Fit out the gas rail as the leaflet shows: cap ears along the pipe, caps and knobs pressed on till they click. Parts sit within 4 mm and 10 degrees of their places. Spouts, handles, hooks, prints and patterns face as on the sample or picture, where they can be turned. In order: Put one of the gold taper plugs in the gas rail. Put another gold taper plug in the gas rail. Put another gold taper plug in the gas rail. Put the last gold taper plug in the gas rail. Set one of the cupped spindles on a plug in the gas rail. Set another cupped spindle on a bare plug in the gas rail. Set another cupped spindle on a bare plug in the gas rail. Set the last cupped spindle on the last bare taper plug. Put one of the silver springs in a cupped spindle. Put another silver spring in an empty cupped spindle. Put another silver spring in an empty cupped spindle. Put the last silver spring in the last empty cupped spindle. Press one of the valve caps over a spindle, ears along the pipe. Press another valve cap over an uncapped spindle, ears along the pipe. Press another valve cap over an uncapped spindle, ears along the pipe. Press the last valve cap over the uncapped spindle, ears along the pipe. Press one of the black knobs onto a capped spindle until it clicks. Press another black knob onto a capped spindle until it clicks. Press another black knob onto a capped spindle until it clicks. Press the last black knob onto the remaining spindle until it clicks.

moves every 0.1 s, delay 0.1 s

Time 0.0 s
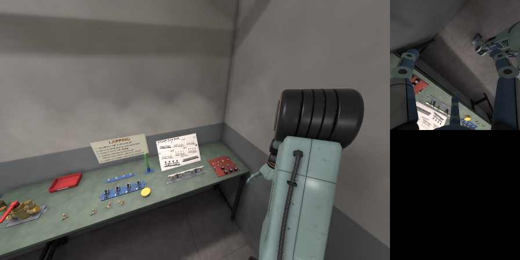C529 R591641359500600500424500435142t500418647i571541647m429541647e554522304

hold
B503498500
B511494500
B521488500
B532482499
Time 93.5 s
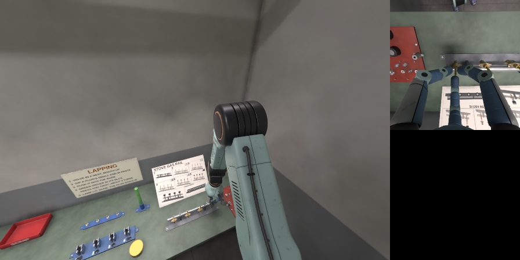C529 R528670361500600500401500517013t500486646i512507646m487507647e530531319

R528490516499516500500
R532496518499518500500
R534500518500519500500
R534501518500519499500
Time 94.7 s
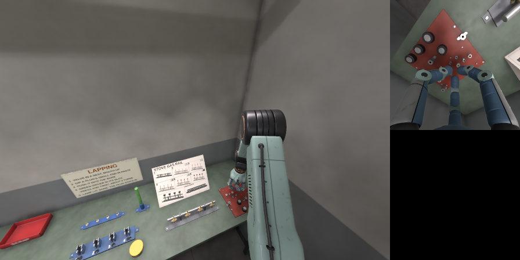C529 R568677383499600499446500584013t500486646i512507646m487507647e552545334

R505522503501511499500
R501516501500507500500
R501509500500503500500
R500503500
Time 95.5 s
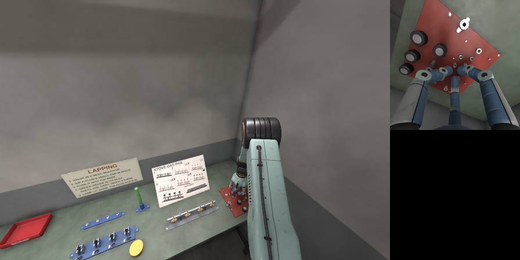C529 R569685384500600500456500590013t500486646i512507646m487507647e553550338

R500507500
R500512500500501500500
R500515500
R500514500
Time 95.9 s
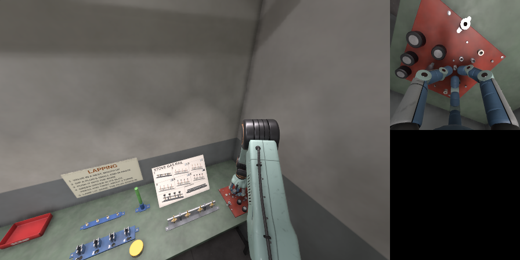C529 R569689384500600500457500590013t500486646i512507646m487507647e554553340

R500511500
R500506500
R500503500
hold
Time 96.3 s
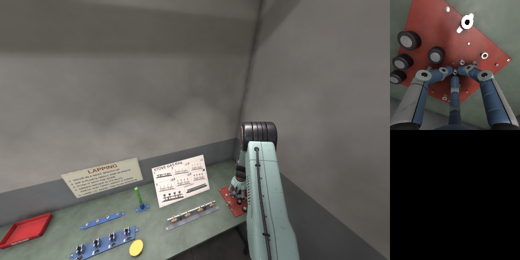C529 R569692384500600500457500590013t500486646i512507646m487507646e554555342

hold
R500500500t500505500i497498500m504498500
hold
Rt500505500i497498500m504498500
R500498499t500501500m504498500
R500491499t500502499i498499499m503498499
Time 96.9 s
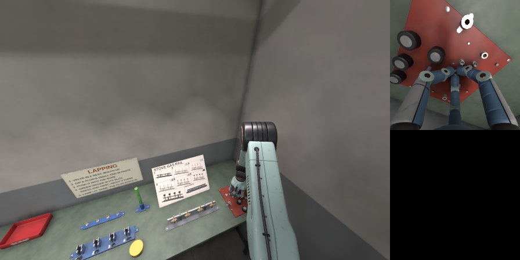C529 R569692384500600500457500590007t500490647i511506647m490506647e554555341

R498481500t500505497i493496496m506496496
R492469497t500508496i490494494m509495494
R484461492
R473463487
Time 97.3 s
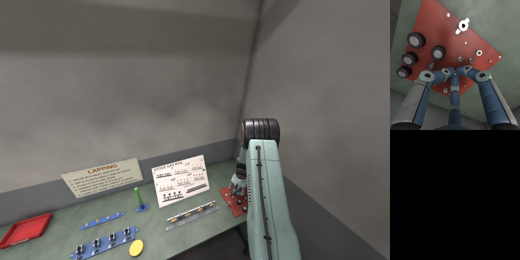C529 R567682383500600500457500590004t500491646i510505646m492505646e550546335

R463470483
R457479481
R454485480
R453490479
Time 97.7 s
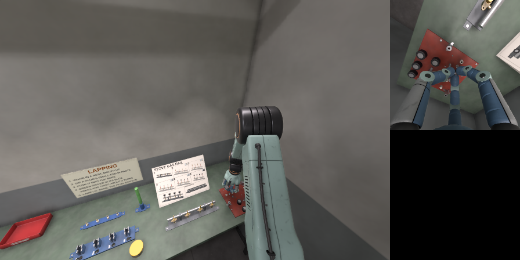C529 R548669374500600500457500590004t500491646i510505646m492504646e540535325

R453492478
R452494478
R453496479
R452497478
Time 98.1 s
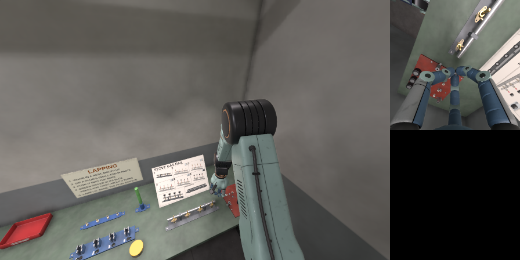C529 R530667366500600500457500590004t500491646i510505646m492504646e530530318

R452498478
R453499479
R452499479m508497496
R452499479
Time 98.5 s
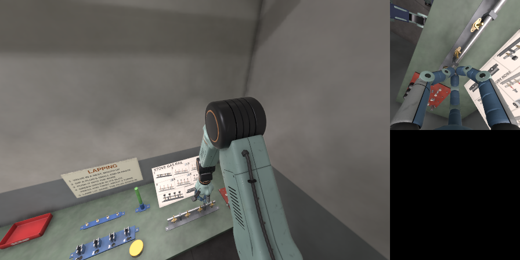C529 R509666356501600500457500590004t500491646i510505646m492504646e520529312

R452500478
R452501478
R454502479
R460503482
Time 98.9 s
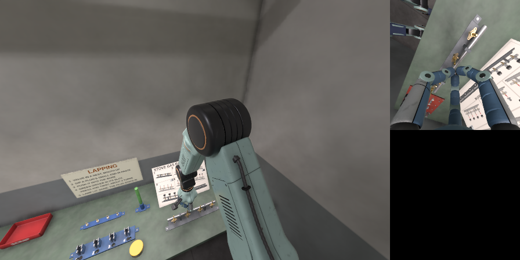C529 R488666346501600500457500590004t500491646i510505646m492505646e511529307

R468503486
R479503490
R488504494
R495503498
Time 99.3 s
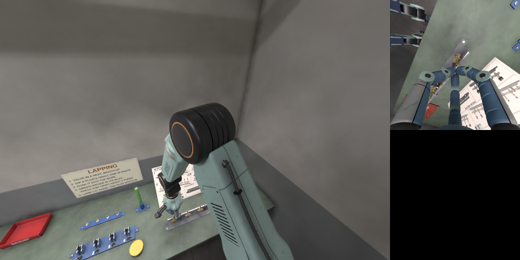C529 R476667340500600500457500590004t500491646i510505646m492505646e506531306

hold
hold
hold
R501501500
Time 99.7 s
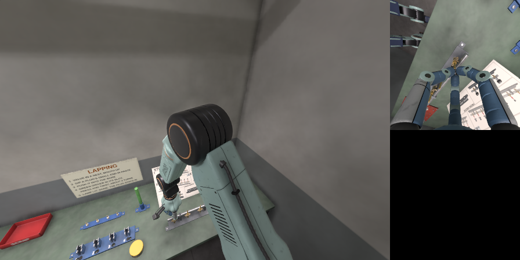C529 R475668340500600500457500590004t500491646i510505646m492505646e505531306

R501503500t501506497i490493494m507497496
R501505499
R501505499
R500505500
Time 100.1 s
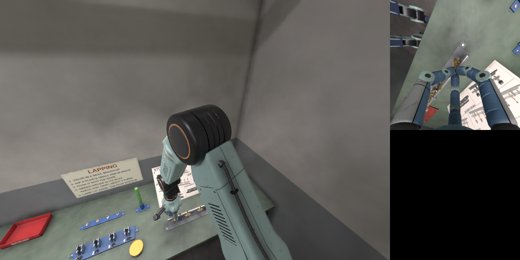C529 R476670339500600500457500590004t500491646i510505646m492505646e505532307

R500505500
R500506500
R500506500
R500505500
